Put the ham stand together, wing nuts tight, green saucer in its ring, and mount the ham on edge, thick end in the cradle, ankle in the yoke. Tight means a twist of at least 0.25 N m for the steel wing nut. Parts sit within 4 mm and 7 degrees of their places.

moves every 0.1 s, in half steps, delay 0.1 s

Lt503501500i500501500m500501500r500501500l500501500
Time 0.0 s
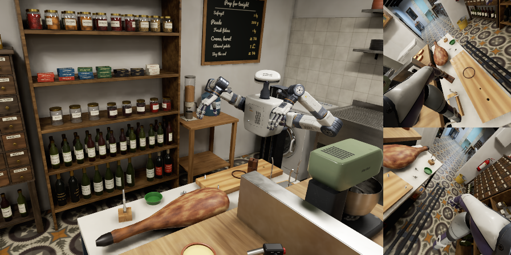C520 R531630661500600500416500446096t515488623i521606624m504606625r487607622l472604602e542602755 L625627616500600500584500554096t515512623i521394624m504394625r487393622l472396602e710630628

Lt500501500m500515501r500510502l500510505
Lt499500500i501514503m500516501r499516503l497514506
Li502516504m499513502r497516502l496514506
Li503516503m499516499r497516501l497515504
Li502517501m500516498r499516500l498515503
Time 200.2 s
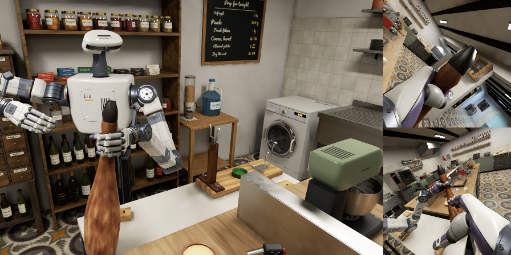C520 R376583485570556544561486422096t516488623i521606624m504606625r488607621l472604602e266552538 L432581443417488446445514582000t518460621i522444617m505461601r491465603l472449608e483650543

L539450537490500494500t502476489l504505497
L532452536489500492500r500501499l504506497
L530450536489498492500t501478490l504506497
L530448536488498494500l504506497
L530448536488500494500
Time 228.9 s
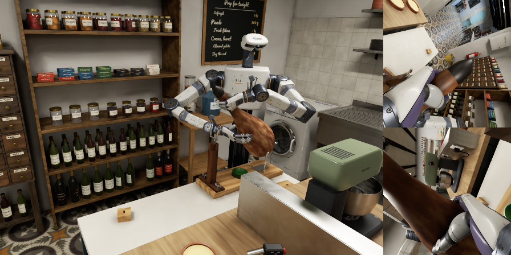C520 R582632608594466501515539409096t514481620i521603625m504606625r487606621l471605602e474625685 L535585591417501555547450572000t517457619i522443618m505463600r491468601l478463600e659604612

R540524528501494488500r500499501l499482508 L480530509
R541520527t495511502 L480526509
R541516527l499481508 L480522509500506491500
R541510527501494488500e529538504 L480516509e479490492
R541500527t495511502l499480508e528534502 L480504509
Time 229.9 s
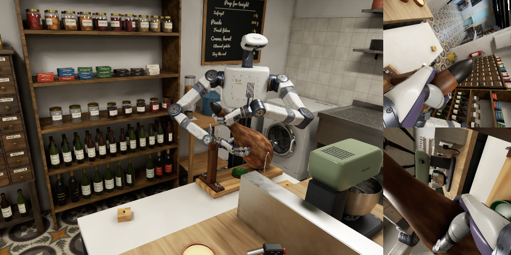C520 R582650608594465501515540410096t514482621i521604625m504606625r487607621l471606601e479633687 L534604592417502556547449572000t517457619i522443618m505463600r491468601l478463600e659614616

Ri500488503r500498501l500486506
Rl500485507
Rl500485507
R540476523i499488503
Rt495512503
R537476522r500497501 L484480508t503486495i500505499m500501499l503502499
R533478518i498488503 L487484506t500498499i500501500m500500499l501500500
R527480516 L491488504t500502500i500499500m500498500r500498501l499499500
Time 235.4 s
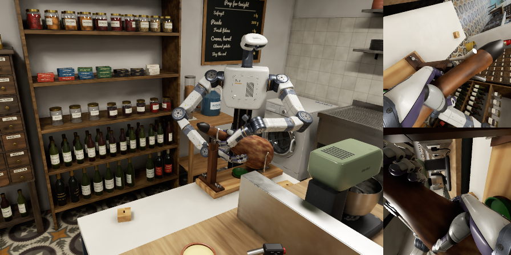C520 R576659605583444497526544414096t515483621i520601625m504606625r487607622l472604602e486638684 L541638593422513561536430561032t518478624i521431625m504430625r488433621l473430609e661621619

Lt497498500i500499500m500499500
Ri499489503
Rl503485506
Rt502511503 Lt497495499i500501500
Ri500489502 Lt497494499m500501500
Rt502512503
Rt502513504i500491502
hold
Lt497496500
Rt502514504 Lt497497500
Li500499500m500499500
hold
Ri499492502 Lt497498499
Lt497497499
Rt501513503 Lt497495499i500501500m500501500
Rt501512503i499491502 Lt498492499i500503500
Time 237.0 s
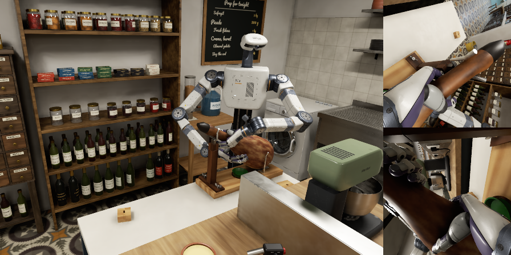C520 R576659605583444497527544414096t515482621i521602625m504606625r487607622l472603602e486638684 L541638593421513560535429561034t518479624i521430625m504429625r488433621l473430609e661621619

Rl504485506 Lt498489498i500504499m500502499
Lt498490499m500501500
Rt501510502i499490502 Lt497494500i499500500
Rl504485505 Lt497497500i500498501
Rt500509502i499489503 Lt497498500i500497501m500499500
Rl504485506 Lt497499500
Ri499490502l504487505 Li500498500
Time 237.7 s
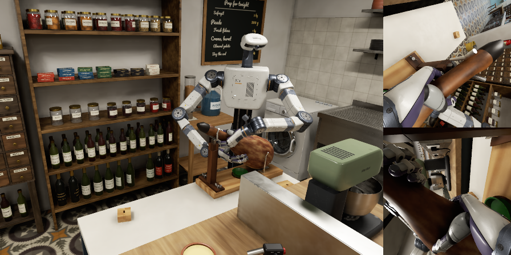C520 R576659605583444497527544414096t515482621i521602626m504606625r487607622l472603602e486638684 L541638593421513560536430561032t518478624i521431625m504430625r488433621l473430609e661621619

Ri499490502l504486505 Lm500499500
Lt497498500
Rt501511503i499491502 Lt497497500
Rl504487505 Lt497495499i500501500
Rl503486506 Lt497493499m500501500
Rl503487505 Li500502500
Rl503486506 Li500501500
Ri499491502
Lt497496500i500499500
Lt497497500m500499500
Lt497498500i500498500
Lt497498500
hold
Lt497496499
Lt498494499i500502500m500501500
Lt498493499
Lt498492499i500502500
hold
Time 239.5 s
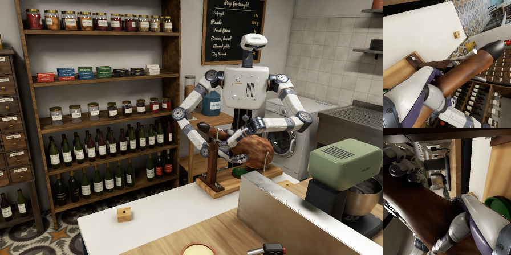C520 R576659605583444497527544414096t514482621i521600626m504606625r487607622l472604602e486638684 L541638593421513560535429561032t518478624i521431625m504430625r488433621l473430609e661621619

Lt497495500
Lt497497500i500499500
Lt497499500i500498500m500499500
L504508500
L506506499t497498500
L509504496t497497500
L511506495t498494499i500501500m500501500
L511508495t498493499
L509510496
L507512497t498495499
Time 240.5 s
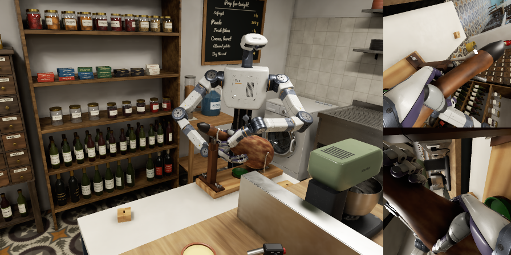C520 R576659605583444497527544414096t514482621i521601626m504606625r487607622l472604602e486638684 L541638593421513560535429561034t518479624i521430625m504430625r488433621l473430609e661621619

hold
Rt501510502 Lt497496500m500499500
Lt497495500
Ri500491502 Lt497494499
hold
Lt497494499m500501500
Ri499490502 Lt497494499
Rl504485506 Lt497493499i500501500
Rt501510503
Ri499490503
Rt501511503 Lt497495500
Li500499500
Ri499490502 Lt497496500
Rt501512503i499490502 Lm500499500
Lt497496499i500499500
Ri500490502
hold
Lt497492499i500502500m500501500
Ri499490502 Lt497488498i500504499m500502499
Lt498487498l500501500
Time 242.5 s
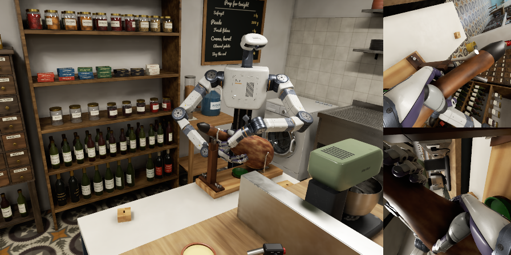C520 R576659605583444497527544414096t515483621i521600626m504606625r487607622l472604602e486638684 L541638593421513560535429562035t518479624i521430625m504429625r488433621l473430609e662621619

Lt497490499m500501500
Lt497493499i500499500
Lt497495500m500499501
Ri499489502 Lt497497500i500497501
Lt497498500m500499500
Li500498500m500499500
Rt500512503 Lt497497500i500498500
Li500499500
Rl503485506 Lt497493499i500501500
Lt497490498i500503500m500501500
hold
R502492504
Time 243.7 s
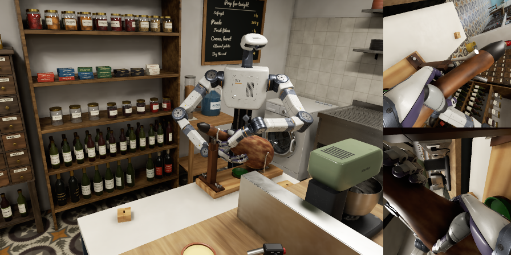C520 R576659605583444497527544414096t515483621i521599626m504606625r487607622l472604602e486638684 L541638593421513560535429562033t519478624i521431625m504430625r488433621l473431609e662621619

R491504504 L507506497t497494499
R480518505 L510502498t497495500i500499500
R471528505i499490502 L511500499t497497500i500498500m500499500
R466534507503500501500l502487504 L508498503t497498500
R467534509t499504501 Lt497499500i500498500l499500500
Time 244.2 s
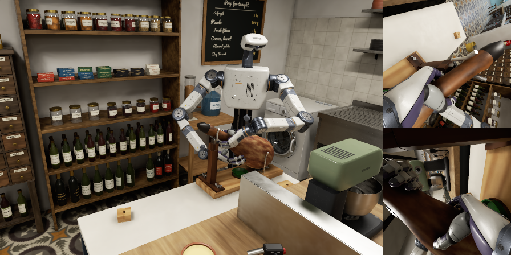C520 R572663605582443498528543414095t515491623i521595627m504606625r487607622l475593607e486639684 L542637593421513560535429561032t518477624i521431625m504430625r488433621l473430609e662621620

R467532515t500499500i499496501l500498500 L507498501m500499500
R464524532t500495500i499499501l499511497 Lt498500500
R458514551i501511498l498514496 Li500499500l500501500
R455506563t500497500i501514497l497510496 L502504499l500501500
R455500570i501512497l498506497 L499508498t499498500
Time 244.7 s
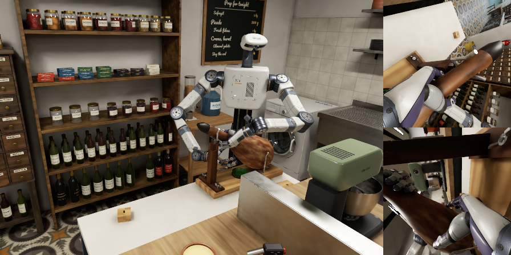C520 R562669613582443497528544415096t515488623i520596627m504606625r487607622l474600604e482638689 L542637593421512561537430561034t516478624i521429625m504429625r488433621l473428609e663621620

R456498571 L499512498t499496499i500501500m500501500
R456500571 L499512498t499494499i500502500
R455502570 L498512496t499492499i500503500
R460502561i500501500 Lm500501500
R476500533
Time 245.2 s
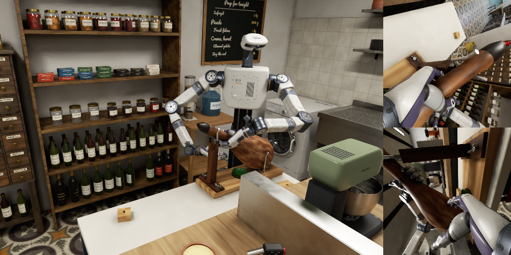C520 R550669633582444497527544415096t515488623i521605624m504606625r487607622l472604602e472632704 L542638593421512560536430561033t517478624i521431625m504430625r488433621l473429609e662622620

R491500509 Lt498494499
Lt498496500i500499500m500499500
Lt498497500i500498500
Lt498497500
hold
Lt499494499
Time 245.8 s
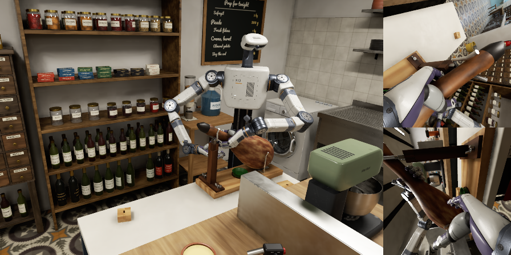C520 R548669636582443497528544415096t515488623i521605625m504606625r487607622l472604602e470630707 L542638593421513560535429562036t517480624i521430625m504429625r488433621l473429609e662621620

Lt499492499i500501500m500501500
R498502496 Lt499490499i500502500
R497504495 Lt499489499i500503500
Lm500501500
Lt498493499i500500499
Lt498496499i500498500m500499500
Lt498498499i500497500
Lt498497500
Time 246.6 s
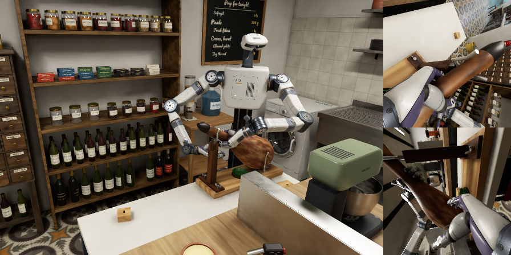C520 R548669635582443497528544415096t515488623i521605625m504606625r487607622l472604602e470631706 L542638593421513560535430562032t517478624i521432624m504430625r488433621l473429609e662621620

Lt498494500
Lt499491499i500502500m500501500
Lt499486498i500504500m500502500
hold
Lt499490499
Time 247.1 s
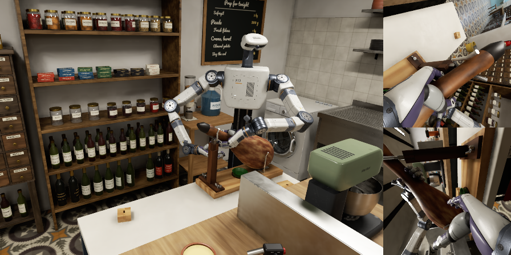C520 R548669635582443497528544415096t515488623i521605625m504606625r487607622l472604602e470631706 L542638593421513560535429562030t517477624i521433625m504431625r488433621l473429609e662621620

Lt498494499i500499500m500499500
Lt498496500i500497500
Lt498497500i500497500m500498500
Lt498498500i500497500
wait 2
R499500498 Lt499491499i500502500m500501500
Lt499488499i500504500m500502500
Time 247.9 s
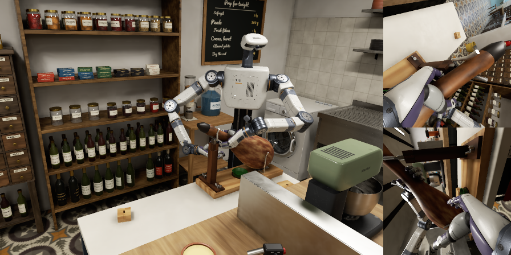C520 R548669635582443497528544415096t515488623i521605625m504606625r487607622l472604602e470631706 L542638593421513560535429562036t517480624i521430625m504429625r488433621l473429609e662621620

Lt499487498
Lt499490499
Lt498494499i500499500m500499500
Lt498496499i500497500
Lt498497500
Lt498498500i500498500m500499500
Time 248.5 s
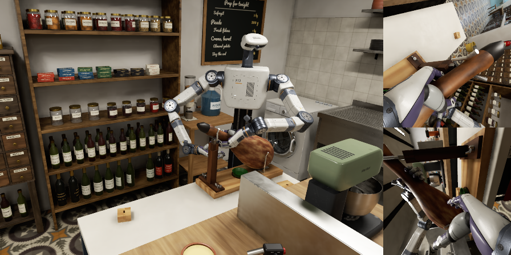C520 R548669635582443497528544415096t515488623i521605625m504606625r487607622l472604602e470631706 L542638593421513560535430562033t517478624i521431625m504430625r488433621l473429609e662621620

Lt498496500
Lt498493499
Lt499491499i500502500m500501500
Lt499490499
Lt499489499i500502500
Lt499492499
Lt498495499i500499500
Lt498497499i500498500m500499500
Lt498497500
hold
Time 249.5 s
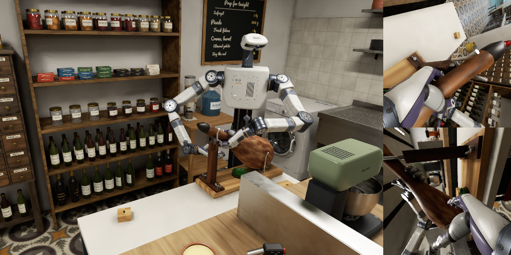C520 R548669635582443497528544415096t515488623i521605625m504606625r487607622l472604602e470631706 L542638593421513560535430562034t517479624i521431625m504430625r488433621l473429609e662621620

Lt499492499i500501500
Lt499488499i500503500m500501500
Li500502500
Lt499491499
Lt498495499i500499500
Lt498496499i500498500m500499500
Lt498497500i500497500
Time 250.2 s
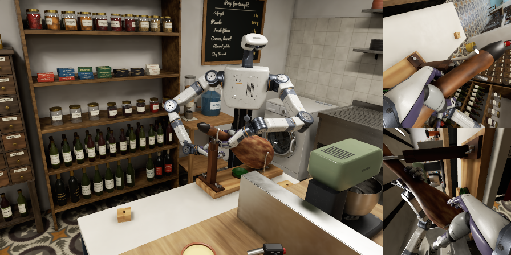C520 R548669635582443497528544415096t515488623i521605625m504606625r487607622l472604602e470631706 L542638593421513560535430562032t517478624i521432625m504430625r488433621l473429609e662621620

Lt498497500
Lt498495500i500499500
Lt499490499i500502500m500501500
Lt499488499i500503500
hold
Lt498493499
Lt498495499i500499500m500499500
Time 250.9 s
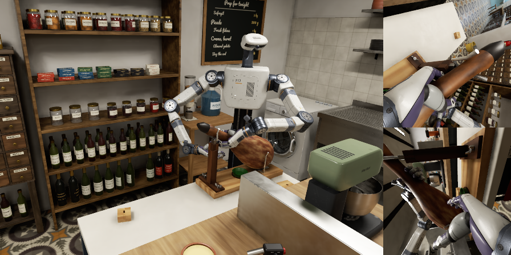C520 R548669635582443497528544415096t515488623i521605625m504606625r487607622l472604602e470630706 L542638593421513560535430562031t517477624i521433625m504430625r488433621l473428609e662621620

Li500498500
Lt498496499
Lt498498500i500497500m500498500r500498500l500498500
L501512497502500499500t498505501i500491501m500492501r500490501l499491501
L503512496499500498500t498512501i500484501m500485501r500483501l498484501
L503512496t498513500i500484500m500485500l500484499
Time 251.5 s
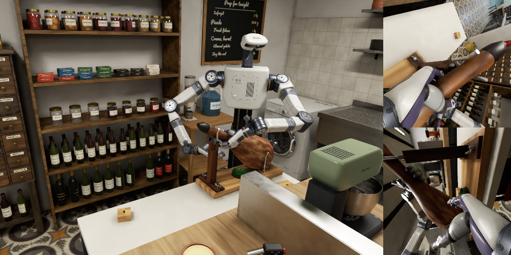C520 R548669635582443497528544415096t515488623i521605625m504606625r487607622l472604602e470631706 L542638593421513560535429562040t517482625i521427625m504427625r488430622l472425610e662621620

L504510498499502498500t497510499r500488499
L504508498t497506499r500493499
L508504494
L516502488
L523498483
